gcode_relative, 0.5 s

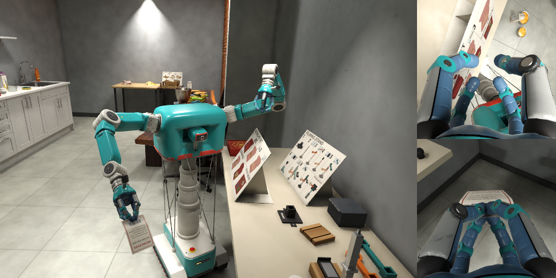R 685 -526 159, 90 8 -43, -24 -73 -64, 0, tips 0 -5 122, 6 0 123, 0 6 123, -6 0 122. L 430 215 423, 28 -37 -88, 60 -64 47, 30, tips 0 22 123, 22 0 123, 0 -22 123, -21 0 123. Base. Camera 1436 -676 700, -82 47 -32, 49 87 3

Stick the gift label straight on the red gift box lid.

T1 G91 G1 X0.6 Y-0.1 Z-0.7
T1 M100 (index) 0.1 0.0 0.1
T2 G91 G1 X0.4 Y-0.2 Z-0.1 A0.0 B0.0 C0.0 S30.2
M100 (base) 16.5 9.8 -14.6
